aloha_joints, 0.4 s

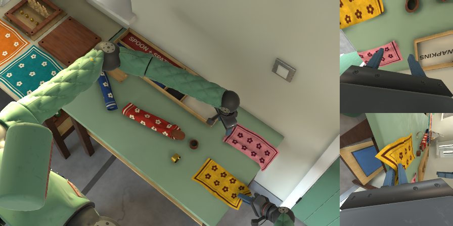R joints 56 73 -91 92 151 -57 -22, 632 -452 23, 0 87 -50, 0 50 87, 10. L joints 82 5 -97 76 84 -78 43, 804 -220 139, 1 -3 -100, 49 87 -2, 67. Torso joints 731. Base. Camera 16 -562 1809, 36 30 -88, 64 -77 0
[1.437, 0.080, -1.701, 1.325, 1.463, -1.359, 0.757, 0.61, 0.977, 1.282, -1.588, 1.602, 2.638, -0.993, -0.392, 0.09, 0.731, 0.000, 0.000, 0.000]

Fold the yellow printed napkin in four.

[1.437, 0.083, -1.699, 1.328, 1.465, -1.361, 0.752, 0.61, 0.977, 1.282, -1.587, 1.600, 2.640, -0.995, -0.393, 0.00, 0.731, 0.000, 0.000, 0.000]
